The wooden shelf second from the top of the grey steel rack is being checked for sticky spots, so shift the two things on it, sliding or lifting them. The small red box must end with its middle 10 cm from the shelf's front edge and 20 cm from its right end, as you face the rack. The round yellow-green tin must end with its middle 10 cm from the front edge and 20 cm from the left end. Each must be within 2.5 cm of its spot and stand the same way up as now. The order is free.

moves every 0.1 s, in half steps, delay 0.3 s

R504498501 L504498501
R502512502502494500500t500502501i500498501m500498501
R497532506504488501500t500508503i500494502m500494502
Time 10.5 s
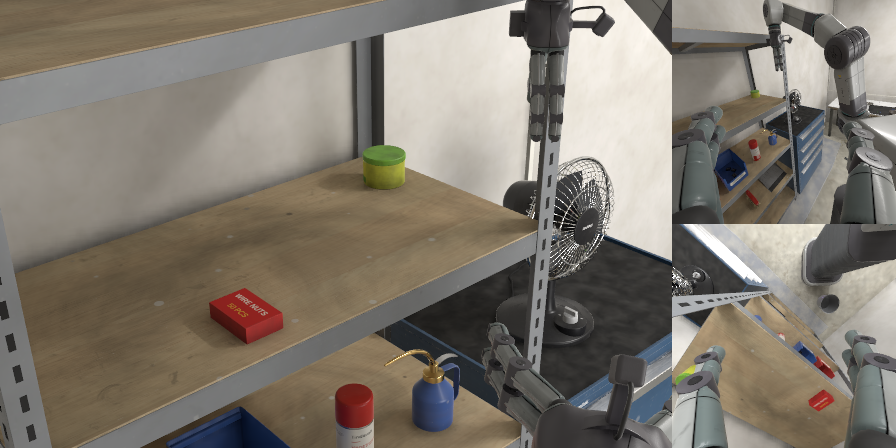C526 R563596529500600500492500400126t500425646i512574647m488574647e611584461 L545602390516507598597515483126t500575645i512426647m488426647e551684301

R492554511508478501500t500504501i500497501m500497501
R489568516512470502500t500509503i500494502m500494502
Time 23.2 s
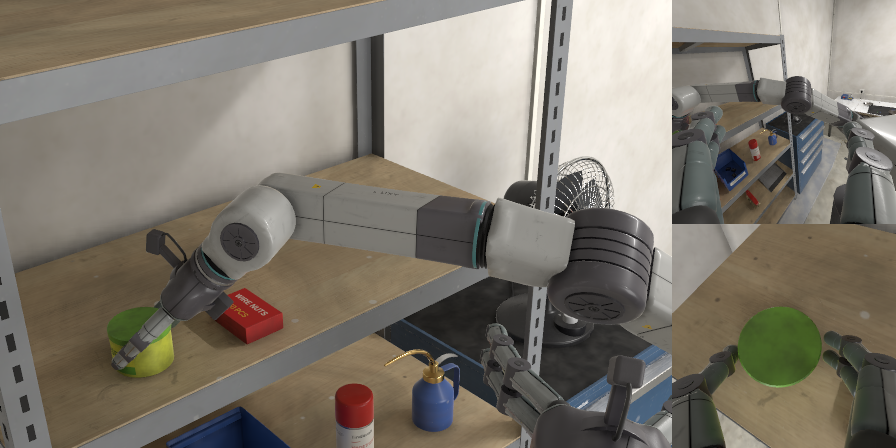C526 R435650481436573523534500594097t500440646i512554647m488554647e568615457 L545602390516507598597515483126t500575645i512426647m488426647e551684301

R573472523493530485500t500501500e520480503
R570480528491532484500e514482511
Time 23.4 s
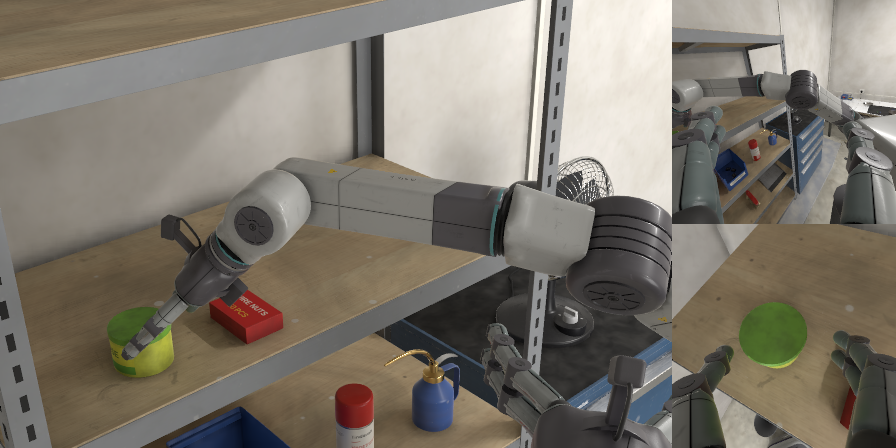C526 R441645481438575525538500593111t500434646i512562647m488562647e572611454 L545602390516507598597515483126t500575645i512426647m488426647e551684301

R570488532491534484500e510486510
R570492532491532484500e509490506
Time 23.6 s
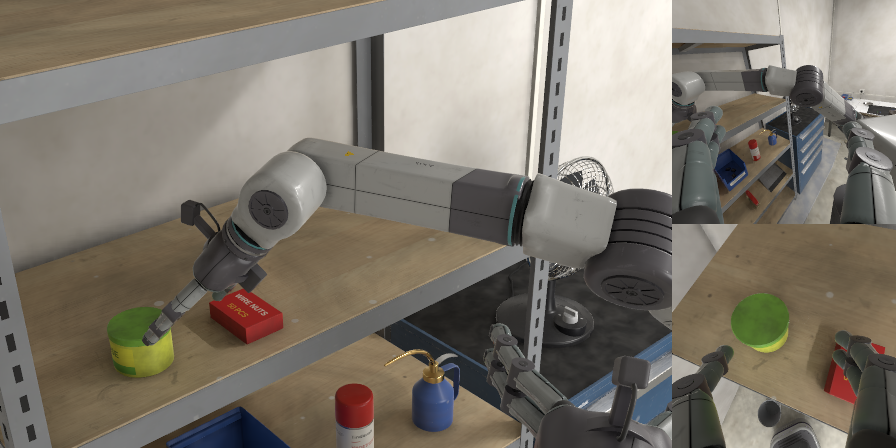C526 R447642482443577528544501590111t500435646i512563647m488563647e576608451 L546601390516507598597515483126t500575645i512426647m488426647e551684301

R563498533492528486500e507492507
R555506534494522487500e503496509
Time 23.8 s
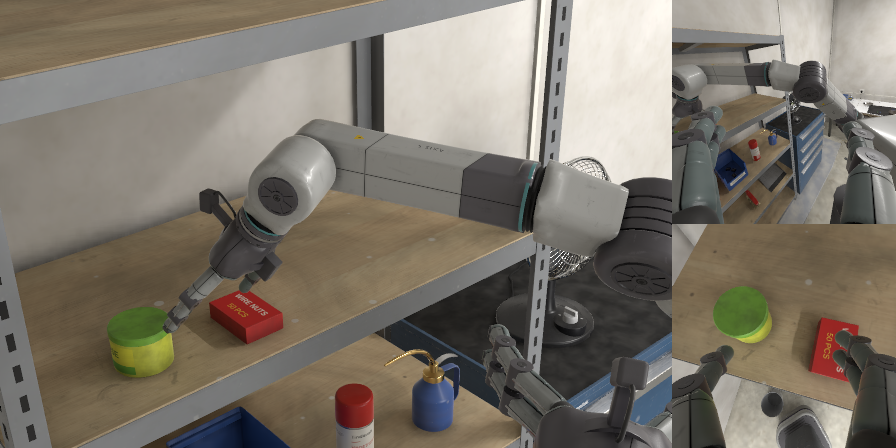C526 R456640486452582532557501582111t500435646i512563647m488563647e578605452 L545602390516507598597515483126t500575645i512426647m488426647e551684301

R535514530495516491500
R514520525497512493500
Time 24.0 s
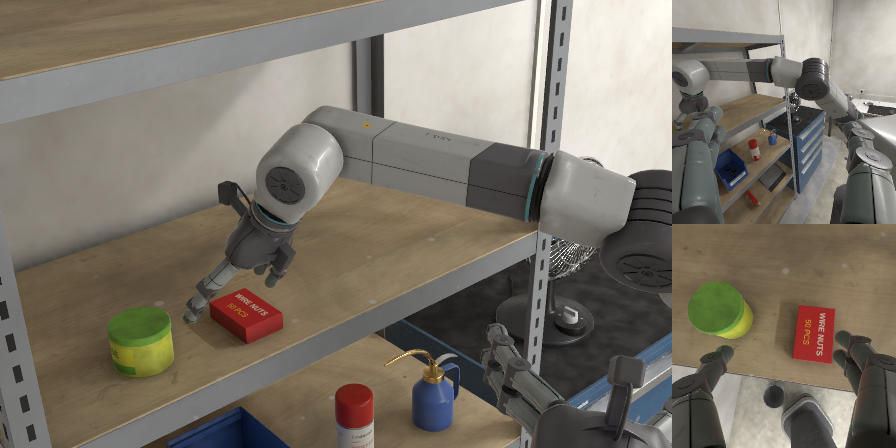C526 R463640489460585534566500575111t500435646i512563647m488563647e580603452 L545602390516507598597515483126t500575645i512426647m488426647e551684301

R502514514
hold
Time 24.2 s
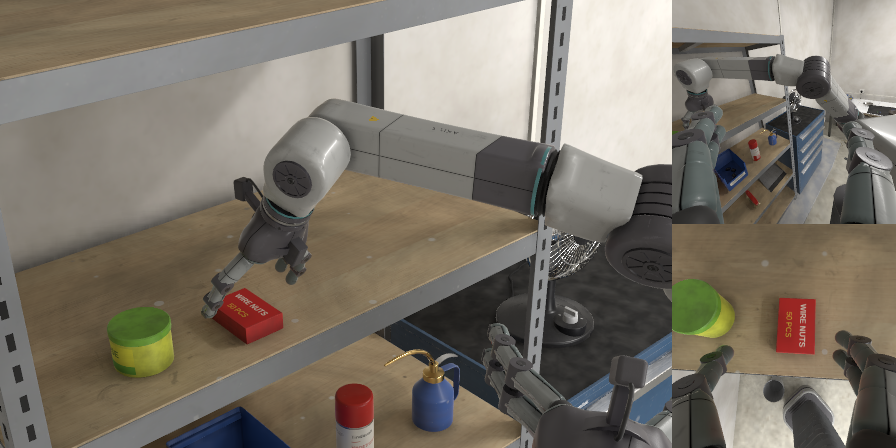C526 R468641492466587535571499571111t500435646i512563647m488563647e581602453 L546601390516507598597515483126t500575645i512426647m488426647e551684301

R504498503
hold
